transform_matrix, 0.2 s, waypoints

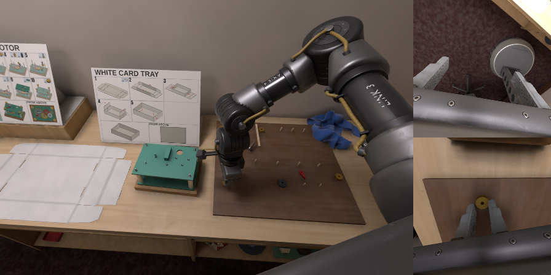R 437 -188 52, 0 0 -100, 99 -14 0, 23. L 295 459 312, 0 0 -100, 0 -100 0, 110. Base. Head -17 48. Camera 126 -23 652, 64 -19 -75, -29 -96 0
right matrix: 0.135 0.991 0.001 0.437 0.991 -0.135 0.002 -0.188 0.002 0.001 -1.000 0.052; gripper: 0.023
left matrix: 1.000 0.000 0.000 0.295 0.000 -1.000 0.000 0.459 0.000 0.000 -1.000 0.312; gripper: 0.110
base: 0.000 0.000 0.000
head: -0.294 0.842

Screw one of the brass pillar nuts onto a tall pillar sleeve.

right matrix: 0.136 0.991 0.001 0.437 0.991 -0.136 0.002 -0.188 0.002 0.001 -1.000 0.052; gripper: 0.038
left matrix: 1.000 0.000 0.000 0.295 0.000 -1.000 0.000 0.458 0.000 0.000 -1.000 0.312
head: -0.295 0.842
